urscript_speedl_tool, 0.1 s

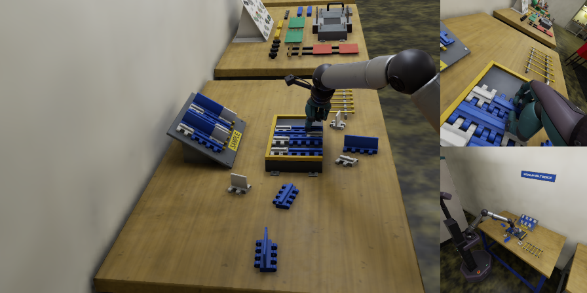R 225 714 1493, -23 97 -4, 21 9 97, 8, tips 18 30 106, 18 62 108, 7 44 65, -10 42 57, -22 41 52. Base. Camera 766, -3 45 89, 100 8 0

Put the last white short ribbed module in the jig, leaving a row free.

speedl(in_tool([0.000, 0.000, 0.000, 0.00, 0.00, 0.00]), a=5)
rq_move(235)
set_thumb([0.000, 0.009, 0.003])
set_index([0.000, 0.000, 0.000])
set_middle([0.000, -0.004, 0.009])
set_ring([0.000, 0.008, 0.023])
set_little([0.000, 0.000, 0.000])
set_base([0.000, 0.000, 0.00])
